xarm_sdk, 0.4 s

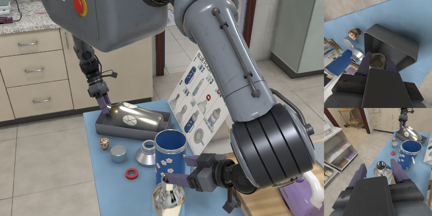R 38 -237 335, -18 87 -45, 98 20 0, 70. L 214 406 90, -3 -59 -81, 73 54 -42, 40. Base. Camera -444 -719 1030, 53 61 -59, 75 -66 -1
right.set_servo_cartesian([37.7, -237.5, 335.2, -179.5, -63.2, 101.3])
right.set_gripper_position(631)
left.set_servo_cartesian([213.6, 406.1, 90.0, -152.5, 24.1, 138.7])
left.set_gripper_position(366)
base.move(0.0, 0.0, 0.0)

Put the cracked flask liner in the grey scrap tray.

right.set_servo_cartesian([37.9, -237.2, 335.4, -179.5, -63.3, 101.3])
left.set_servo_cartesian([213.9, 405.9, 71.0, -152.3, 24.8, 138.7])
left.set_gripper_position(247)
base.move(0.0, -0.1, 0.0)
